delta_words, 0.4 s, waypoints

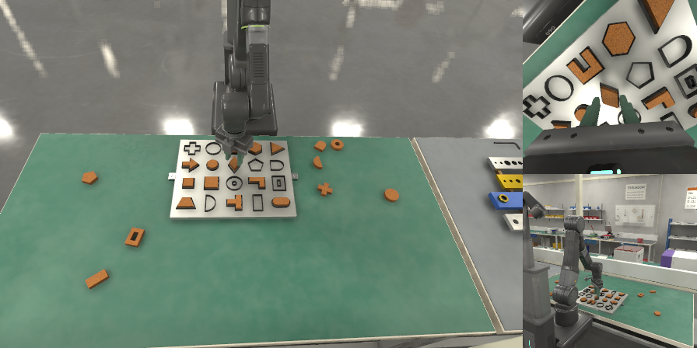R -33 797 642, 0 100 0, 88 0 -48, 36. Base. Camera 853, 6 80 59, 100 -7 0

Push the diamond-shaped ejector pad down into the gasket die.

R right 0 tipaway 0 close 24 B500500500
